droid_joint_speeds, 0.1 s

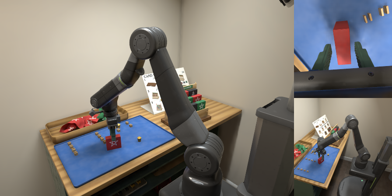R joints -24 37 90 0 53 -47, 523 134 79, 0 0 -100, 95 -32 0, 44. Torso joints 403. Base. Camera -268 495 618, 75 -56 -36, -60 -80 -2

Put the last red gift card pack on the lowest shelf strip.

[0.01, 0.00, 0.04, 0.00, -0.04, -0.01, 0.60, 0.000, 0.000, 0.000, 0.00]
